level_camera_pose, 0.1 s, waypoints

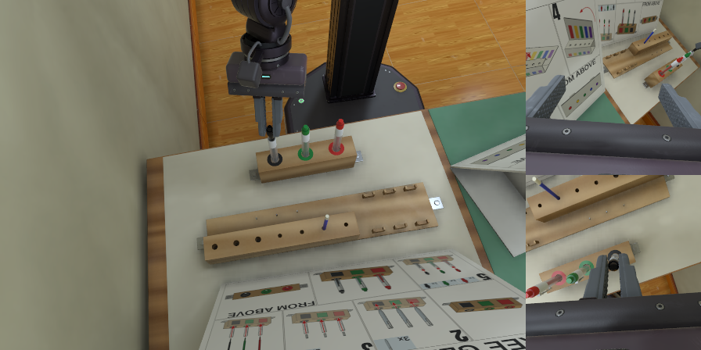R -43 514 315, -5 93 -37, -99 0 13, 12. L 434 427 381, -61 51 -61, -79 -33 52, 110. Base. Camera 1426, -10 91 41, 99 11 0
R489628329495593463401500513012 L608607345439551439421467552110 B500500500

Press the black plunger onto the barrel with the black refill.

R489631329496594466401500512000 L609607345438551440422467553110
